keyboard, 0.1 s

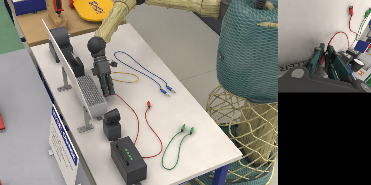R -125 1265 1410, 26 74 -62, 32 -67 -67, 12. Camera 1313, 1 67 74, 100 -2 0

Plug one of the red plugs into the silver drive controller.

> a2 s1 x12
